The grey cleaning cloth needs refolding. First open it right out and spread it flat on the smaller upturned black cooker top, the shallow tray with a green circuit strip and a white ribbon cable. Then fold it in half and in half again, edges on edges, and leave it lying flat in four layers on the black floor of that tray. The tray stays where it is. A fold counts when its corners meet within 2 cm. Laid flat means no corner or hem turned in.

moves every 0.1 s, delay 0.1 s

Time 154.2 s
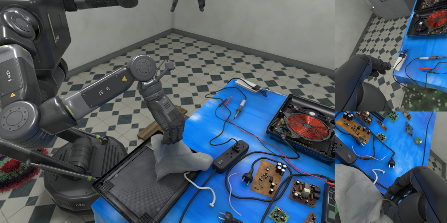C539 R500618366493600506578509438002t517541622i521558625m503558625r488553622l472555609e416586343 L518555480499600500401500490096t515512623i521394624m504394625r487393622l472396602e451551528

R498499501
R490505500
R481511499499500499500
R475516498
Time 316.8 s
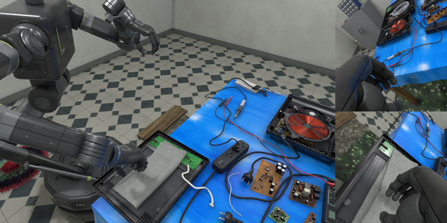C539 R468647358498600498563503578028t515525624i521568625m504568625r488568622l472570609e391555330 L477596471517598495404517524029t515475624i521432625m504432625r488431622l472429609e443608536

R544496541
R544497541499501500500
R545496542499501500500
R543497541498501500500
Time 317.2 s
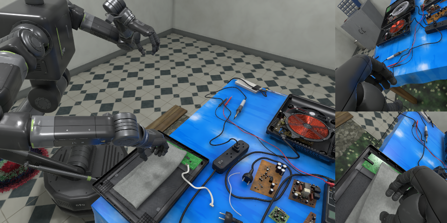C539 R485646373497600497563504578028t515525624i521568625m504568625r488568622l472570609e400575331 L477597471517599495404517524029t515475624i521432625m504432625r488431622l472429609e443608536

R537503536
R530510530499500500500
R522517524
R517520519
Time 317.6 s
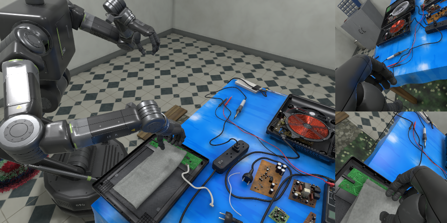C539 R499648386496600496563506577027t515525624i521568625m504568625r488568622l472570609e414593339 L477597471516599495404517523029t515475624i521432625m504432625r488431622l472429609e443608536

R509515512
hold
hold
hold
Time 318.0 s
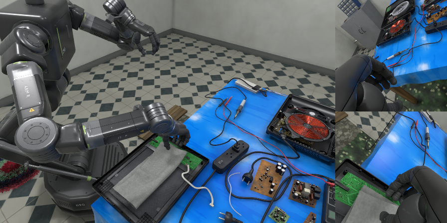C539 R502653390496600496563506577027t515525624i521568625m504568625r488568622l472570609e419599344 L477597471516599495404517524029t515475624i521432625m504432625r488431622l472429609e443608536

hold
hold
R490502507t500503500i500498500m500498500r500498500l500497500
R482505512501500499500i500499500m500499500
R478508514t501509498i500496499m500498499l500498500
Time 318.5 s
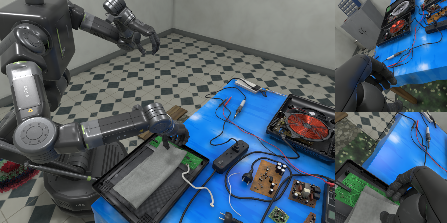C539 R500654391496600496563505577025t515527624i521567625m504567625r488567622l472569609e418599343 L477597471516599495404517524029t515475624i521432625m504432625r488431622l472429609e443608536

R482507512501499499500t500501500i500499500m500499500
R488506508t500505499i500497500m500498500
R494504504t500497501i500500501m500500501
R498504501
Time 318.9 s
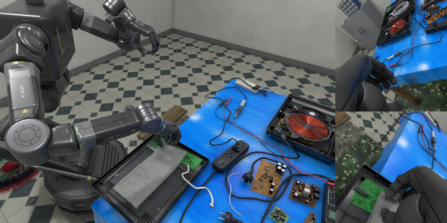C539 R494657395498600497563504578018t515532624i521564625m504565625r488566622l472568609e414599341 L477597471516599495404517524029t515475624i521432625m504432625r488431622l472429609e443608536

R499503501i500501500
hold
R499500501
Rt500499500
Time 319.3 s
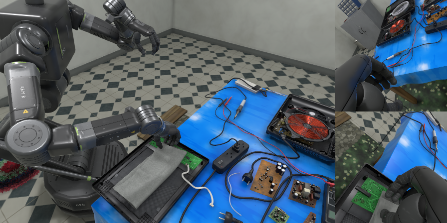C539 R494658395497600497563504578021t515529624i521565625m504566626r488566622l472568609e414599341 L477597471516599495404517524029t515475624i521432625m504432625r488431622l472429609e443608536

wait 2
R499498500t500504500i500495500m500495500r500494500l500495500
R498498500
R498498499i500495500m500494500r500494500l500495500
R498499499t500504500i500495500m500494500r500494500l500495500
R498499499t500504500i500495500m500494500r500494500l500495500
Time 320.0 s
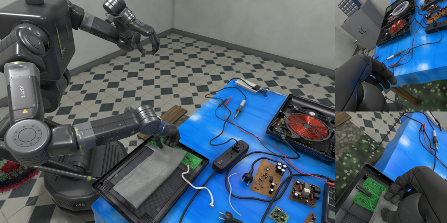C539 R494658395497600497563504578014t515532624i521560625m504561626r488560622l472563609e414599341 L477597471516599495404517524029t515475624i521432625m504432625r488431622l472429609e443608536

R498499499i500495500m500494499r500494499l500495500
R498498500t500504500i500495500m500494499r500494499l500495500
R498498500t500504500i500494500m500495500r500494500l500495500
R498498500t500505500i500494499m500495500l500495500
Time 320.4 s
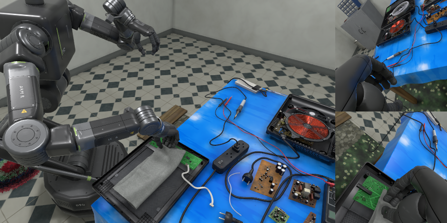C539 R494658394497600497563504578004t515535624i521555626m504553625r488553621l472557609e413599341 L477597471516599495404517524029t515475624i521432625m504432625r488431622l472429609e443608536

R498498499t500506500i500493499m500495500r500496500l501495500
R498498499t500507499i500494498m500495499l501495500
R498497499t500508498m500497499
R498494500t501516495i499491497m501495497r500499500
